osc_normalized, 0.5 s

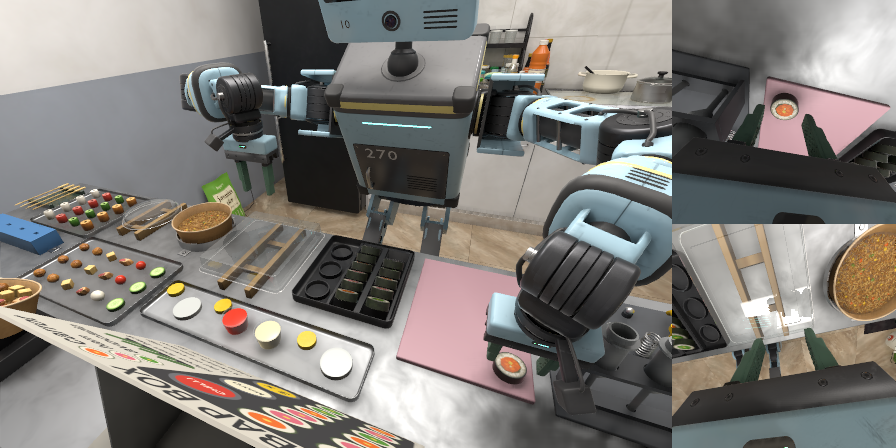R 412 -261 953, 1 0 -100, 0 -100 0, 56. L 601 297 856, -26 0 -96, 0 -100 0, 53. Base. Camera 948 187 1273, -76 -36 -54, -40 92 -5

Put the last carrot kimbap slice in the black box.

[0.000, 0.000, 0.000, 0.000, 0.000, 0.000, -0.01, 0.000, -0.009, -0.155, 0.008, -0.005, 0.000, 0.10, 0.000, 0.000, 0.000]
